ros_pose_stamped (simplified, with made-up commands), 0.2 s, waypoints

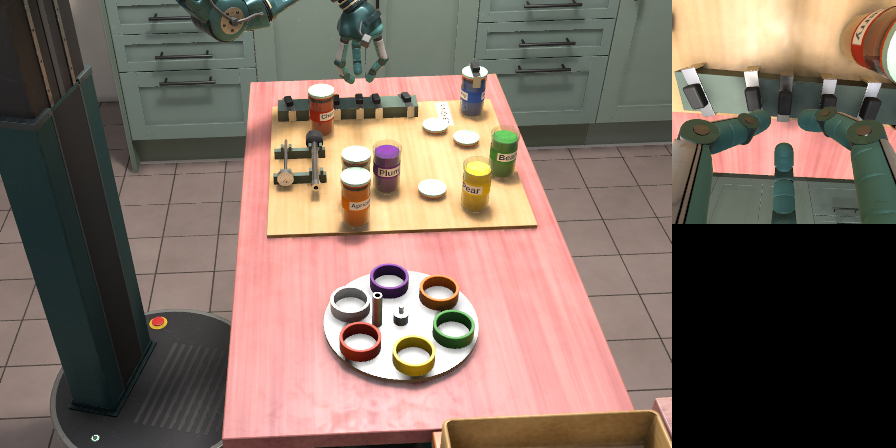R 440 346 106, 0 0 -100, -98 18 0, 29, tips 0 -23 153, 20 12 153, -20 11 152. Base. Camera 757 -1255 962, -18 77 -61, 98 22 -2
pose: {position: {x: 0.4401, y: 0.3455, z: 0.1056}, orientation: {x: 0.639, y: -0.769, z: 0.001, w: 0.002}}
gripper: {position: 0.0288}
thumb: {thumb_x: 0.0000, thumb_y: -0.0226, thumb_z: 0.1527}
index: {index_x: 0.0199, index_y: 0.0115, index_z: 0.1526}
middle: {middle_x: -0.0195, middle_y: 0.0113, middle_z: 0.1525}
base: {forward: 0.0000, left: 0.0000, turn_left: 0.000}

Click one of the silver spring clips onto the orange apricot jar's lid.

pose: {position: {x: 0.4770, y: 0.3545, z: 0.0945}, orientation: {x: 0.653, y: -0.757, z: 0.001, w: -0.001}}
gripper: {position: 0.0287}
thumb: {thumb_x: 0.0000, thumb_y: -0.0226, thumb_z: 0.1529}
index: {index_x: 0.0202, index_y: 0.0112, index_z: 0.1526}
middle: {middle_x: -0.0194, middle_y: 0.0113, middle_z: 0.1525}
base: {forward: -0.0008, left: 0.0000, turn_left: 0.000}
